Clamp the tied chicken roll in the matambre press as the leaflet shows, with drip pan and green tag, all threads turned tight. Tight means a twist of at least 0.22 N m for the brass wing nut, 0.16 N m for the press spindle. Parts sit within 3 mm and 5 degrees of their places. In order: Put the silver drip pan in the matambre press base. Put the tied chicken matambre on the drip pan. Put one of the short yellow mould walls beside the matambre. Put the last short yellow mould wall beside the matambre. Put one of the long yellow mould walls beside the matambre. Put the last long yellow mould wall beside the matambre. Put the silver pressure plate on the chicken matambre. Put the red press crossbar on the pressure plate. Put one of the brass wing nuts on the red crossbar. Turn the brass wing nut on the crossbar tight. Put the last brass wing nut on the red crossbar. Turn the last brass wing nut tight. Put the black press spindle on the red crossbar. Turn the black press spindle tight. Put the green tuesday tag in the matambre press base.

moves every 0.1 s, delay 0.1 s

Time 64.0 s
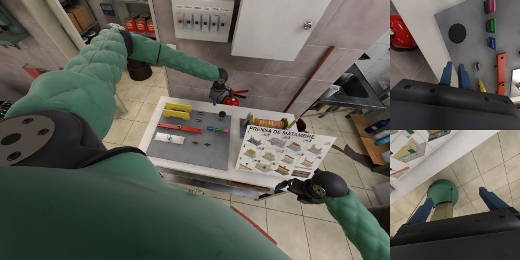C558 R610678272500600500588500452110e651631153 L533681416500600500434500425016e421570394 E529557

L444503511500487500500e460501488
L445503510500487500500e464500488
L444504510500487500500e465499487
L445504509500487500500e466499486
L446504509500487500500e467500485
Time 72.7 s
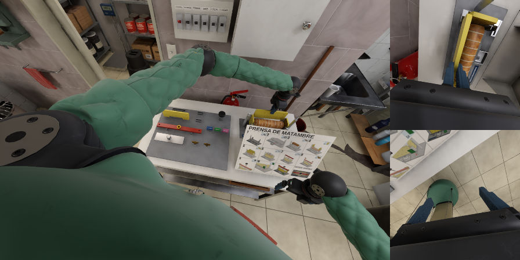C558 R609678272500600500588500452110e649631153 L625680394500600500485500401007e504582382 E529557

L498517500e513513490
L499517500e514512490
L499515499
L498508499
L498501499
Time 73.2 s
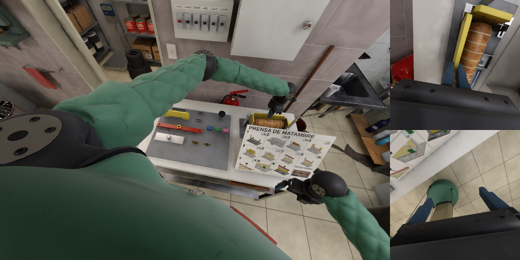C558 R609677272500600500588500452110e649631153 L625689395500600500485500401007e506587380 E529557

hold
hold
L499499499500500500519
hold
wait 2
L498496500
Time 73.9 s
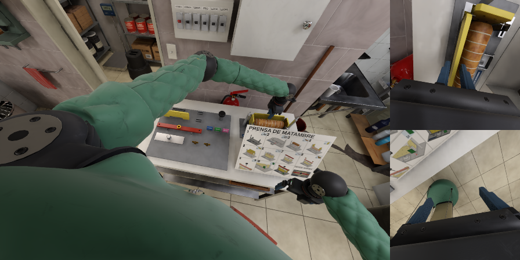C558 R609677272500600500588500452110e649631154 L625689394500600500485500401026e507587380 E529557

L498488500
L497479500
L491473501
L482473503
L468476506e476486514
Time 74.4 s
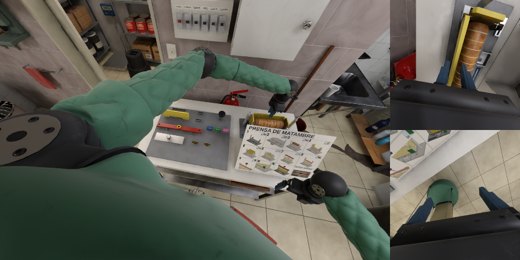C558 R608677272500600500588500452110e649631153 L624683395500600500485500401026e504584382 E529557

L457481508500501500500
L449487510
L445491511e455494515
L444493510e456494513
L444495510e456495511
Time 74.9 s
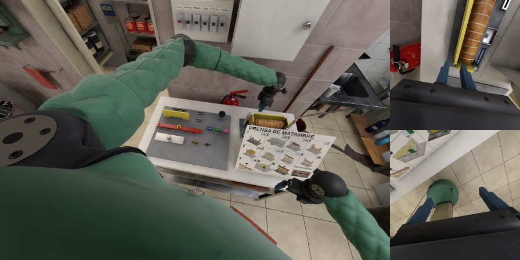C558 R609678272500600500588500452110e649631153 L602675399500600501484501401026e482577392 E529557

L443498510e456497509
L445499510499501500500e455499506
L444500509e454499504
L444501509e455499502
L444501509e458498501
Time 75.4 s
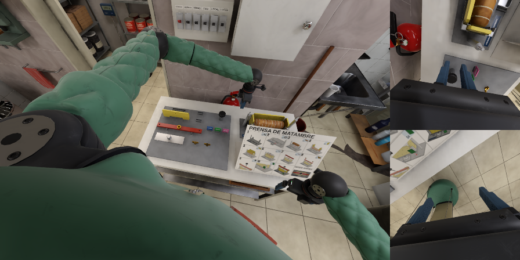C558 R609678272500600500588500452110e650631153 L574674404501600500483500401026e455573397 E529557

L444501509500501501500e456498499
L444502508e456499497
L445503508e458497496
L444504508e457498494
L443504508e456499492
